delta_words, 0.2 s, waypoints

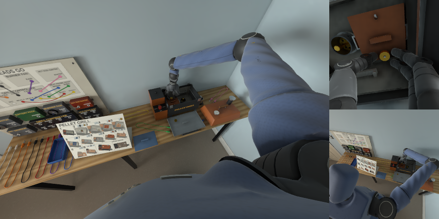R 66 784 766, -2 100 5, -100 -2 -5, 33, tips 0 -28 176, 15 27 178, -15 27 178. Base. Head -14 52. Camera 852, 0 79 62, 100 0 0

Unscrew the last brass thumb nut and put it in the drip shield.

R down 3 near 1 tipaway 0 close 9t500505500i500495500m500496500 B500500500
